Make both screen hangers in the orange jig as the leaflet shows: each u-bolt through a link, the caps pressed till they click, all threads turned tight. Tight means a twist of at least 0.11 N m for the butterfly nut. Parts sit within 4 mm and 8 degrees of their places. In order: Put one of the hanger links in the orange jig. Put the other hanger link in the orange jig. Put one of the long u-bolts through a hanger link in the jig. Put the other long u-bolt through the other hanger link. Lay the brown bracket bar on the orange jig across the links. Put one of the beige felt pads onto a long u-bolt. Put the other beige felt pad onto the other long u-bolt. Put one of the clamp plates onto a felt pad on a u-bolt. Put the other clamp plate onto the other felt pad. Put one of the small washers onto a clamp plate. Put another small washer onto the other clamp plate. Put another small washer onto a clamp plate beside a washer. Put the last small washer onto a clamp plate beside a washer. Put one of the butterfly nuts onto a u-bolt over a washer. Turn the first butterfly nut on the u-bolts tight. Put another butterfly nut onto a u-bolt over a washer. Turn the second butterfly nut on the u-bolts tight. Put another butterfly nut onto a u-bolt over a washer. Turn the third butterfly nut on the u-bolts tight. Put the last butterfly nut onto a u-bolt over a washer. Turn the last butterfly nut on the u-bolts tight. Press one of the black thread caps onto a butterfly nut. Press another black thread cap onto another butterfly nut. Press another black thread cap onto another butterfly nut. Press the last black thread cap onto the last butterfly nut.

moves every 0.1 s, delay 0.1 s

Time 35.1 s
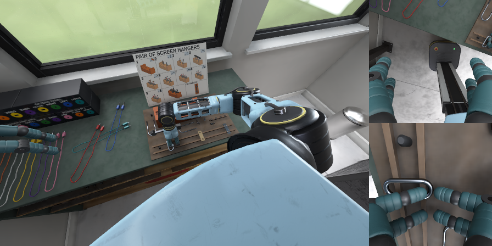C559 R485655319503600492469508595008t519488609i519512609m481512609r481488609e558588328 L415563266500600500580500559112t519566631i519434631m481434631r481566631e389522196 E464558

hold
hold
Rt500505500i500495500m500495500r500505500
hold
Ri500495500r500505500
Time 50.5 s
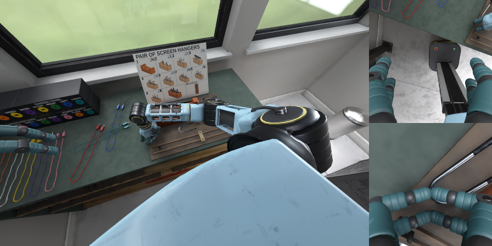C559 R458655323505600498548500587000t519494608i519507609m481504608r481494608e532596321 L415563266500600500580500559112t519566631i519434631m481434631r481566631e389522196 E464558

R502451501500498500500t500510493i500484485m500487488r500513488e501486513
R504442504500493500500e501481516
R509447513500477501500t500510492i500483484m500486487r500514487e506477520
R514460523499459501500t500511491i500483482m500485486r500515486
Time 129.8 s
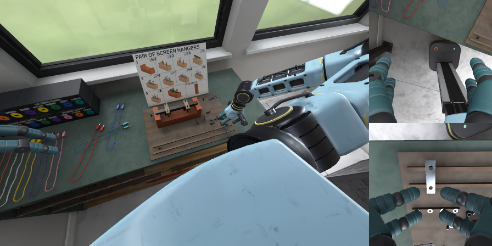C559 R560642339499600500405499470024t519480609i519520609m481520609r481480609e602532307 L415563266500600500580500560112t519566631i519434631m481434631r481566631e388522196 E464558

hold
hold
R499500499
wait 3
R500506496
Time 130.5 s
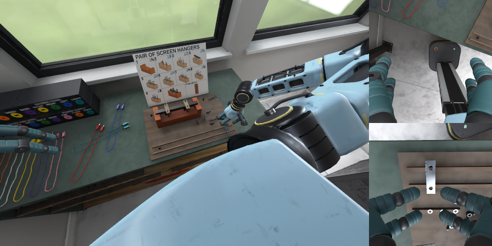C559 R560642339500600500405499470024t519480609i519520609m481520609r481480609e602532307 L415563266500600500580500560112t519566631i519434631m481434631r481566631e388522196 E464558

R501513494
R502522491
R502528489500501500500
R501528491
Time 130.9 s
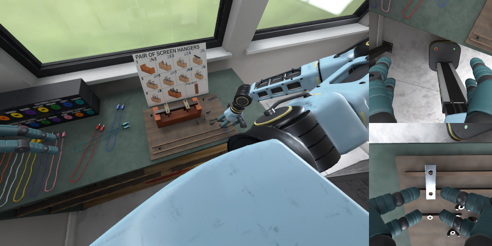C559 R560648337500600500405499470024t519480609i519520609m481520609r481480609e602535309 L415563266500600500580500560112t519566631i519434631m481434631r481566631e388522196 E464558

R501525493
R500519496
R500513498
R500508498
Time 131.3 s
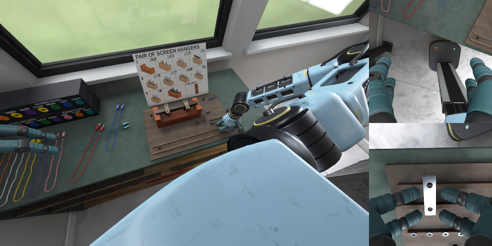C559 R560655336500600499404499470024t519480609i519520609m481520609r481480609e601540312 L415563266500600500580500560112t519566631i519434631m481434631r481566631e388522196 E464558

hold
hold
hold
Rt500505500i500495500m500495500r500505500
hold
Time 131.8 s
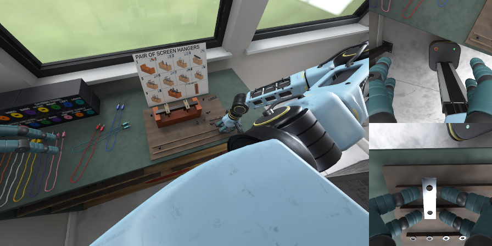C559 R560656336500600500404500470024t519480609i519520609m481520609r481480609e601541312 L415563266500600500580500560112t519566631i519434631m481434631r481566631e388522196 E464558

hold
Rt500505500i500495500m500495500r500505500
Rt500505500i500495500m500495500r500505500
hold
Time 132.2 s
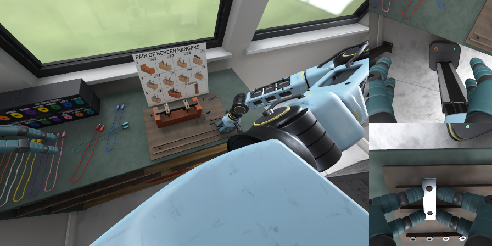C559 R560656336500600500404500471012t519486609i519514609m481514609r481486609e601541312 L415563266500600500580500560112t519566631i519434631m481434631r481566631e388522196 E464558

Rt500505500i500495500m500495500r500504500
Rt500503501i500498501m500498501r500502501
Rt500502499i500497498m500497498r500503498
Rt500503496i500494495m500494495r500506495
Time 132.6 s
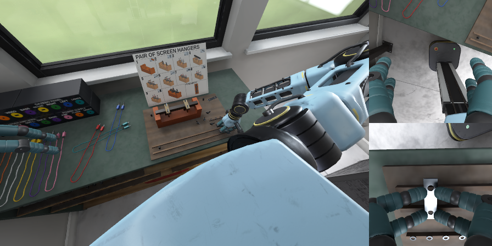C559 R560655336500600500404500470008t519489610i519512610m481512610r481488610e601541312 L415563267500600500580500559112t519566631i519434631m481434631r481566631e388522196 E464558

Rt500505495i500492493m500492493r500508493
Ri500492494m500492494r500508494
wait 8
R500496499
R500489500
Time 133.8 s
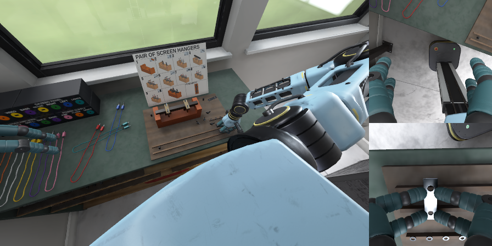C559 R560656336500600500404499471008t519488609i519512609m481512609r481488609e601541312 L415563267500600500580500560112t519566631i519434631m481434631r481566631e388522196 E464558

R496476502
R490464504
R480454508
R471447512
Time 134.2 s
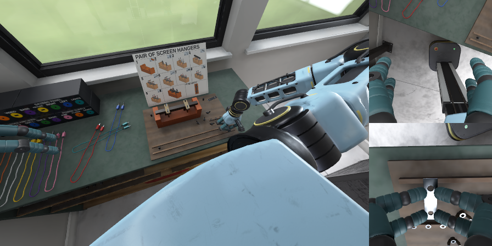C559 R558647337500600500404500471008t519488609i519512609m481512609r481488609e602535309 L415563266500600500580500560112t519566631i519434631m481434631r481566631e388522196 E464558

R465444515
R461443517
R456448520500499500500
R450454523
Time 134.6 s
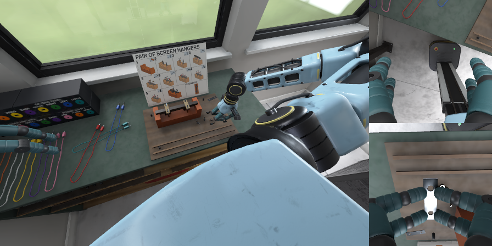C559 R548632342500600500404500471008t519488609i519512609m481512609r481488609e602534308 L415563266500600500580500560112t519566631i519434631m481434631r481566631e388522196 E464558

R444466526
R439476528
R435487529
R434493530e452573540
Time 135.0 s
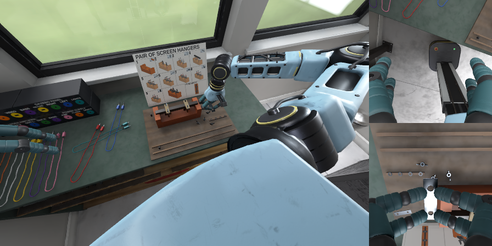C559 R529621351500600499405500469008t519488609i519512609m481512609r481488609e596552319 L415563266500600500580500559112t519566631i519434631m481434631r481566631e388522196 E464558

R435497529e443565536
R438498527501500500500
R447499522
R459499517
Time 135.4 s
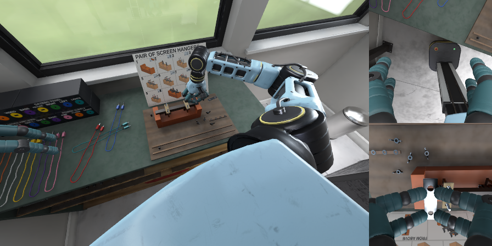C559 R512621359500600499405500470008t519488609i519512609m481512609r481488609e584567327 L415563266500600500580500559112t519566631i519434631m481434631r481566631e388522196 E464558

R474499510
hold
hold
hold
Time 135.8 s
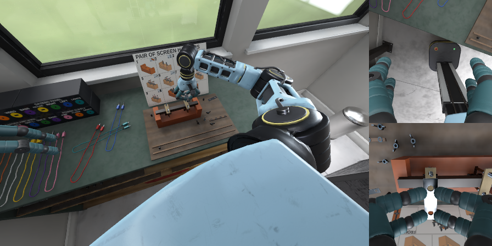C559 R503620363500600499405500470008t519488609i519512609m481512609r481488609e573573331 L415563266500600500580500559112t519566631i519434631m481434631r481566631e389522196 E464558

hold
hold
R501507496503500500500
R501514492505500499500
R501519491505500499500
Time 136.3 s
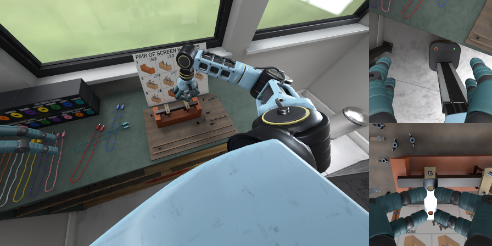C559 R503621362500600501405500470008t519488609i519512609m481512609r481488609e573573331 L415563266500600500580500560112t519566631i519434631m481434631r481566631e389522196 E464558

R501519493504500499500
R501516496
R501512498
R501508499
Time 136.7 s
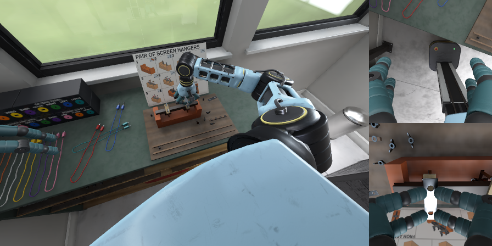C559 R503627361501600505405503470008t519488609i519512609m481512609r481488609e574574330 L415563266500600500580500560112t519566631i519434631m481434631r481566631e388522196 E464558

hold
hold
hold
R500499499
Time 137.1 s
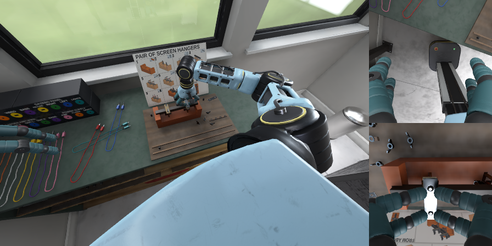C559 R504629361501600505405503470008t519488609i519512609m481512609r481488609e574575330 L415563266500600500580500559112t519566631i519434631m481434631r481566631e389522196 E464558

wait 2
R501502500499500500500
R501506501497500501500
R501509502496500501500
R501510502496500501500
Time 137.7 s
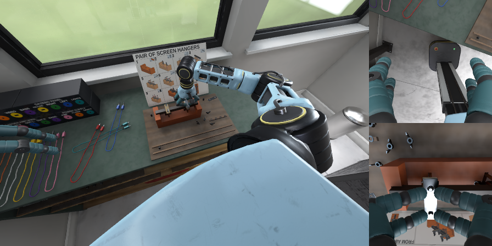C559 R504630361501600503405502470008t519488609i519512609m481512609r481488609e574575330 L415563266500600500580500559112t519566631i519434631m481434631r481566631e389522196 E464558

R501507501497500501500
hold
hold
hold
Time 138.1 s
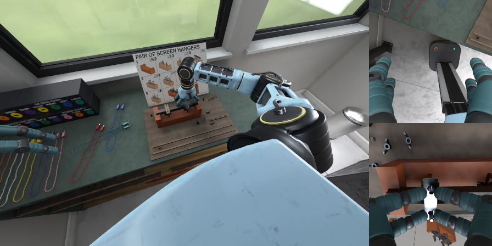C559 R504632362500600500405500470008t519488609i519512609m481512609r481488609e574576330 L415563266500600500580500560112t519566631i519434631m481434631r481566631e389522196 E464558

hold
Rt500502498i500496497m500496497r500504497
Rt500500501i500500501m500499500r500500501
Rt500498500i500502500m500502500r500498500
Rt500495500i500505500m500505500r500495500
Rt500491500i500509500m500509500r500491500
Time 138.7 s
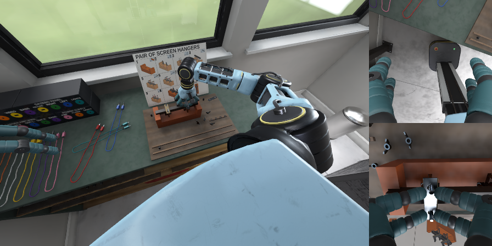C559 R504632362500600500405500470011t519486609i519513609m481513609r481487609e574576330 L415563266500600500580500560112t519566631i519434631m481434631r481566631e389522196 E464558

hold
hold
hold
hold
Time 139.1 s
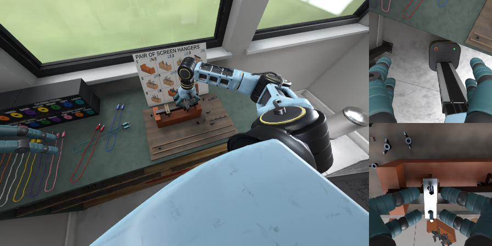C559 R504632362500600500405500470026t519479609i519521609m481521609r481479609e574576330 L415563266500600500580500560112t519566631i519434631m481434631r481566631e389522196 E464558

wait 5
R500491499
R502484501500501500500t500501500i500499500m500499500r500501500
R511478507500509500500
R523478515500518500500
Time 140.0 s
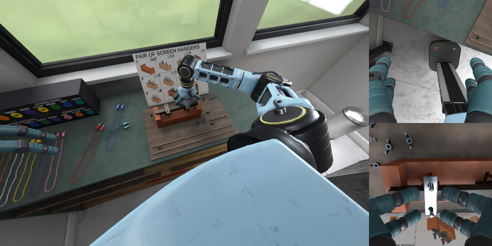C559 R504629362500600500404500472025t519480609i519521609m481520609r481479609e574575330 L415563266500600500580500560112t519566631i519434631m481434631r481566631e389522196 E464558

R537483525500529500500
R547490533500538500500
R554496538500543500500
R557499540500546500500
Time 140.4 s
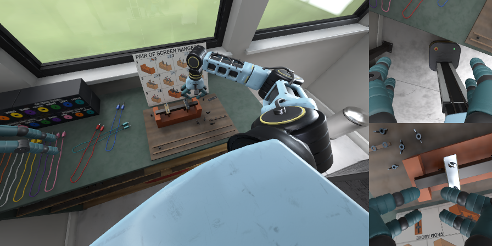C559 R517625371500600500400500507024t519480609i519520609m481520609r481480609e580570328 L415563266500600500580500560112t519566631i519434631m481434631r481566631e388522196 E464558

R557503541500547500500
R556509539500546500500
R553520537501543500500
R549531534501540499500
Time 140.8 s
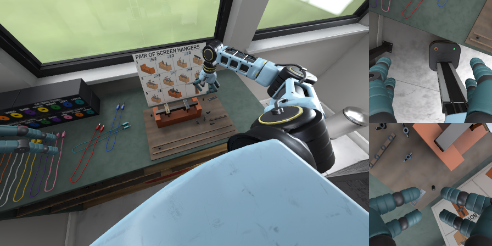C559 R534627384499600499415500553024t519480609i519520609m481520609r481480609e584568326 L415563266500600500580500560112t519566631i519434631m481434631r481566631e388522196 E464558

R545539531501536499500
R540542527501532499500
R532538521501526499500
R524529516501519499500
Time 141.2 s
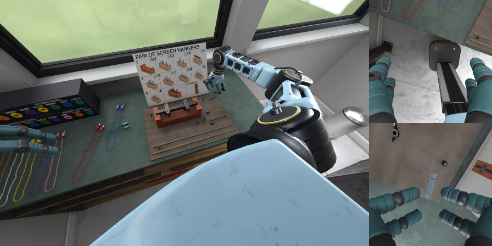C559 R547639393500600499440500580024t519480609i519520609m481520609r481480609e582571327 L415563266500600500580500560112t519566631i519434631m481434631r481566631e388522196 E464558

R515518509501512499500
R507509504
hold
hold
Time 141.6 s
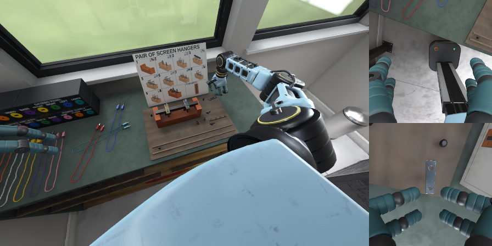C559 R551644396500600500449500586024t519480609i519520609m481520609r481480609e580573327 L415563266500600500580500560112t519566631i519434631m481434631r481566631e388522196 E464558

hold
hold
R497506497
R495513496500501501500
R492522494500502501500e493507502
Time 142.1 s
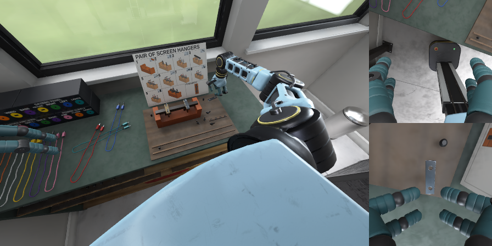C559 R550645396500600500449500586024t519480609i519520609m481520609r481480609e580573327 L415563266500600500580500560112t519566631i519434631m481434631r481566631e388522196 E464558

R491527493500503500500
R493527494
R495525496
R497519497
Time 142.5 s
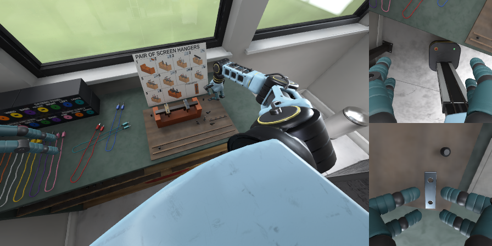C559 R548654394500600500451500587024t519480609i519520609m481520609r481480609e577577327 L415563266500600500580500560112t519566631i519434631m481434631r481566631e388522196 E464558

R499513498
R500508499
hold
R500501499
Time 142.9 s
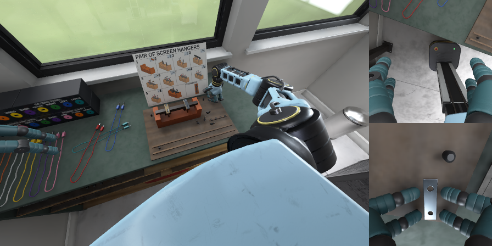C559 R548658394500600500451500587024t519480609i519520609m481520609r481480609e576578327 L415563266500600500580500559112t519566631i519434631m481434631r481566631e388522196 E464558

hold
hold
Rt500505500i500495500m500495500r500505500
hold
Rt500505500
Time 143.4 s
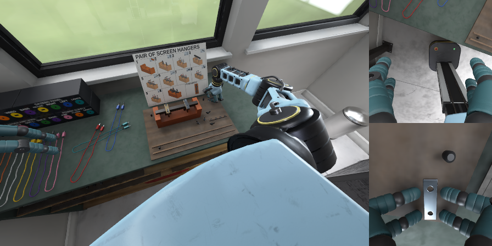C559 R548658395500600500451500587018t519483609i519517609m481517609r481483609e575578327 L415563266500600500580500560112t519566631i519434631m481434631r481566631e388522196 E464558

Rt500505500i500495500m500495500r500505500
Rt500505500i500495500m500495500r500505500
Rt500505500
Rt500505500i500495500m500495500r500505500
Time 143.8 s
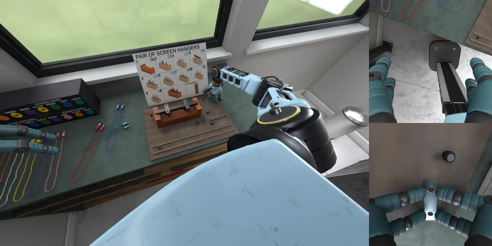C559 R548658394500600500451500587008t519488609i519513609m481512609r481488609e576578327 L415563266500600500580500559112t519566631i519434631m481434631r481566631e388522196 E464558

Rt500501500i500498500m500495500r500505500
Rt500501499i500498499m500498499r500502499
Rt500503497i500495496m500495496r500505496
Rt500505496i500492494m500492494r500508494
Rm500492494r500508494
hold
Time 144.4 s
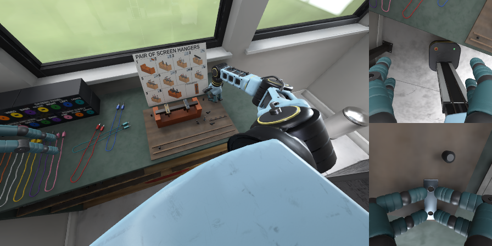C559 R548658395500600500451500587008t519489609i519512609m481512609r481488609e576578327 L415563266500600500580500560112t519566631i519434631m481434631r481566631e388522196 E464558

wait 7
R501495499
R500487498
R494474495500497500500
R487462491500493500500
R476452485500487501500
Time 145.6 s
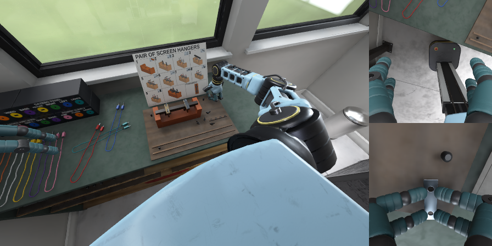C559 R546652393500600500449500586008t519489609i519512609m481512609r481488609e578576327 L415563266500600500580500559112t519566631i519434631m481434631r481566631e388522195 E464558

R467446480500481500500
R460443476500478500500
R456442474500476500500
R453445472499474500500
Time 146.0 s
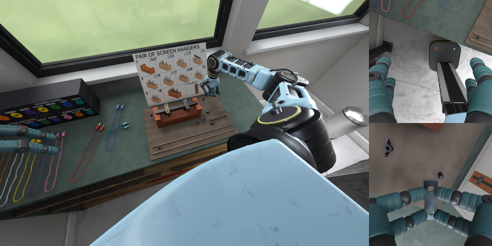C559 R537637388500600501435500576008t519489609i519512609m481512609r481488609e581572327 L415563266500600500580500560112t519566631i519434631m481434631r481566631e388522196 E464558

R449451470499471500500
R444462466499468500500
R439473464499465500500
R435484462499463500500
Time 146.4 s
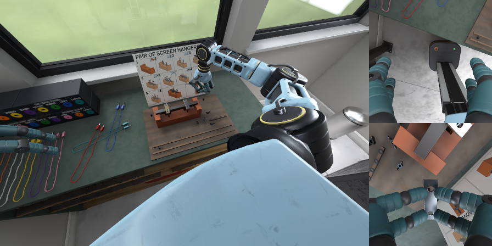C559 R519622378500600500412500548008t519489609i519512609m481512609r481488609e578570329 L415563266500600500580500560112t519566631i519434631m481434631r481566631e388522196 E464558

R433492462500462500500
R433496461500462500500e459513512
R433498461500463501500e456511511
R434499462499463501500
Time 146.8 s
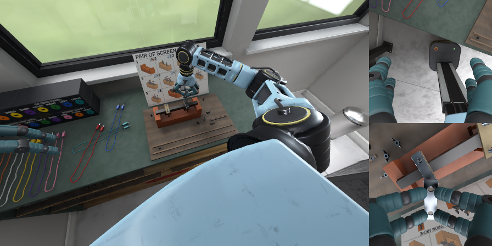C559 R498620366501600500400501510008t519489609i519512609m481512609r481488609e566575333 L415563266500600500580500559112t519566631i519434631m481434631r481566631e389522196 E464558

R437499464500465501500
R447499469500470500500
R460499475500477500500
R475499484500486501500
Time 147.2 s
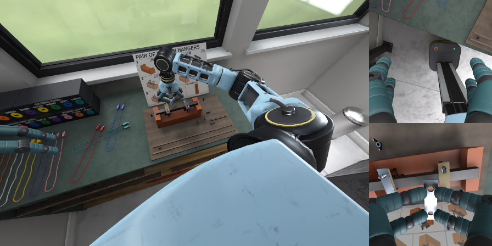C559 R480621356501600500403501476008t519489609i519512609m481512609r481488609e553577335 L415563266500600500580500559112t519566631i519434631m481434631r481566631e389522196 E464558

hold
R496499497500497501500
hold
hold
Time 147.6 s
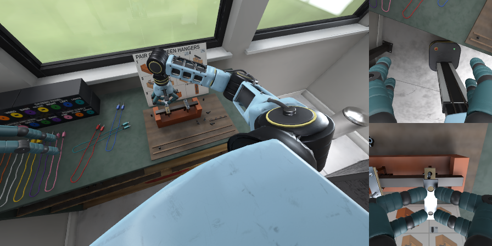C559 R477620355500600500405500469008t519489609i519512609m481512609r481488609e550578335 L415563266500600500580500559112t519566631i519434631m481434631r481566631e389522196 E464558

hold
R502507498499500500500
R503515497498500501500
R503520496
R503520497498500501500
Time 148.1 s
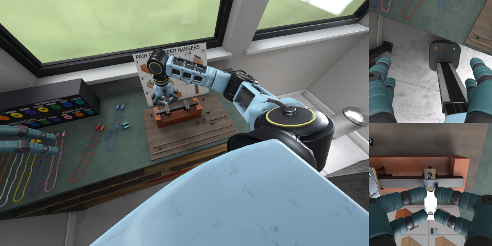C559 R477623354500600499405499469008t519489609i519512609m481512609r481488609e551579334 L415563266500600500580500560112t519566631i519434631m481434631r481566631e389522196 E464558

R502516498499500500500
R501512499
hold
R501504499
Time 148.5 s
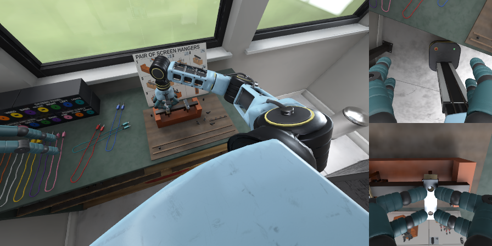C559 R478628354499600498405499469008t519489609i519512609m481512609r481488609e551580334 L415563266500600500580500560112t519566631i519434631m481434631r481566631e389522196 E464558

hold
hold
hold
hold
hold
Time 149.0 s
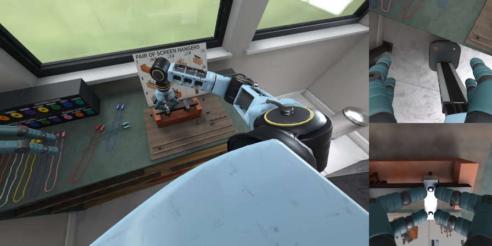C559 R478629354499600498405499469008t519489609i519512609m481512609r481488609e552581334 L415563266500600500580500560112t519566631i519434631m481434631r481566631e389522196 E464558

hold
R501499499
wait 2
R501503499501500500500
R501506498502500500500
R501509497503500500500
R501509497
R501507497502500500500
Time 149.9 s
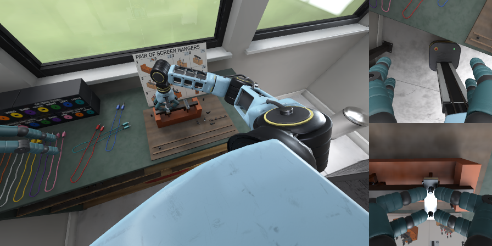C559 R478631353500600500405500469008t519489609i519512609m481512609r481488609e552581333 L415563266500600500580500560112t519566631i519434631m481434631r481566631e389522196 E464558

hold
hold
hold
hold
Rt500502499i500496498m500495497r500504497
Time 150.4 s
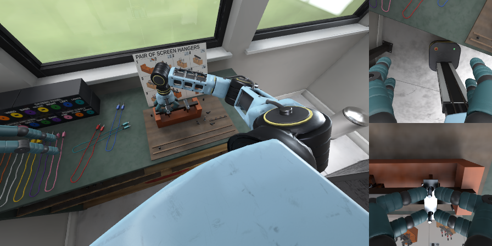C559 R478632353500600501405500469008t519489609i519512609m481512609r481488609e552582333 L415563266500600500580500560112t519566631i519434631m481434631r481566631e389522196 E464558

Rt500500501i500499500m500499500r500499500
Rt500498500i500502500m500502500r500498500
Rt500495500i500505500m500505500r500495500
Rt500491499i500509500m500510500r500491500
Rm500508500
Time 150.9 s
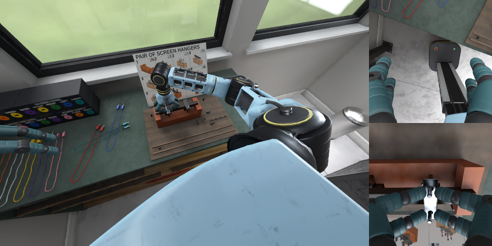C559 R478632353500600501405500469013t519486609i519515609m481514609r481485609e552582333 L415563266500600500580500560112t519566631i519434631m481434631r481566631e389522196 E464558

Rt500495500r500495500
hold
hold
hold
hold
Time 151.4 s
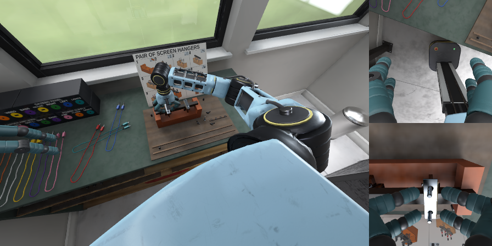C559 R478632353500600501405500469026t519479609i519521609m481521609r481479609e552582333 L415563266500600500580500560112t519566631i519434631m481434631r481566631e389522196 E464558

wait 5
R501491500
R503484500t500505500i500495500m500495500r500505500
R514478501
R529478502t500505500i500495500m500495500r500505500
R547484504t500502499i500498499m500497499r500503499
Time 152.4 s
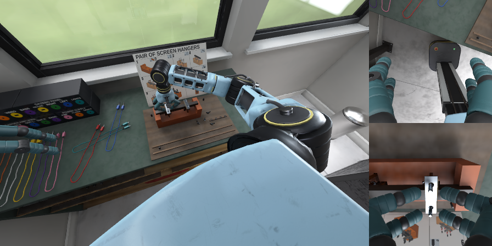C559 R480628353499600501405500469018t519483609i519518609m481517609r481483609e556580333 L415563266500600500580500560112t519566631i519434631m481434631r481566631e389522196 E464558

R561491506t500505497i500492496m500492496r500508496
R569496506t500502499i500497498m500497498r500503498
R572498507t500504498i500494496m500494496r500506496
R573499506499500499500t500499502i500502502m500502502r500498502
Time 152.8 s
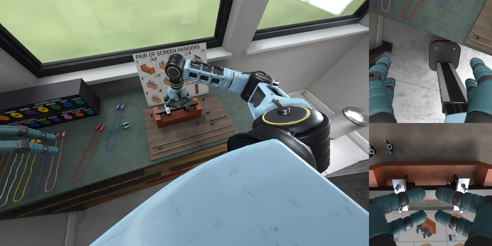C559 R497625355499600501405499469009t519487607i519512607m481512607r481488607e573574330 L415563266500600500580500560112t519566631i519434631m481434631r481566631e389522196 E464558

R573500506r500497502
R573502506t500498502
R572505507
R570512506
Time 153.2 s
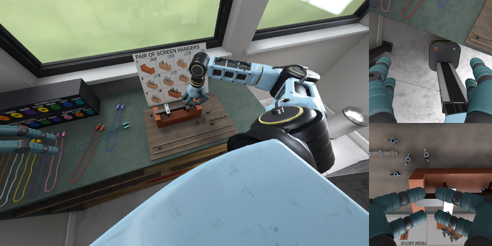C559 R517625357499600501405499469011t519486609i519514608m481513609r481486608e587565325 L415563266500600500580500560112t519566631i519434631m481434631r481566631e388522196 E464558

R568519506
R565527506
R562533506
R559537505
